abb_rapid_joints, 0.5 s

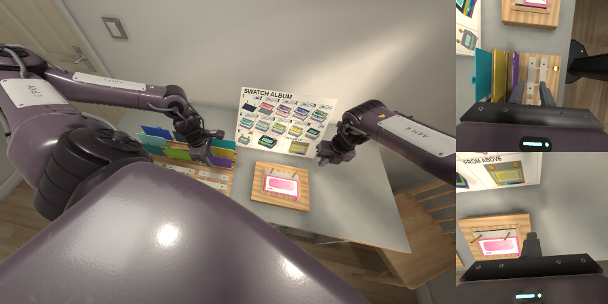R joints 92 1 -126 53 -61 22 121, 595 -58 153, 1 0 -100, 45 -89 0, 0. L joints 34 94 -62 129 -53 -6 57, 317 303 172, 10 -24 -96, -90 -44 2, 31. Torso joints 856. Base. Head 39 58. Camera 110 46 752, 41 33 -85, 62 -78 0
T_ROB_R: MoveAbsJ [91.8,1.2,-126.0,53.1,-60.6,21.7,120.5], vmax, fine, tool0;
T_ROB_R: g_MoveTo 0.0;
T_ROB_L: MoveAbsJ [34.3,94.1,-62.4,129.3,-52.9,-5.8,57.2], vmax, fine, tool0;
T_ROB_L: g_MoveTo 30.9;
Set_torso [856.0];
Set_base [0.0,0.0,0.0];
Set_head [38.6,58.1];

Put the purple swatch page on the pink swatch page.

T_ROB_R: MoveAbsJ [91.8,1.2,-126.0,53.0,-60.6,21.7,120.5], vmax, fine, tool0;
T_ROB_L: MoveAbsJ [34.6,88.8,-61.2,121.7,-55.1,-5.6,54.6], vmax, fine, tool0;
Set_base [-0.1,0.0,0.0];
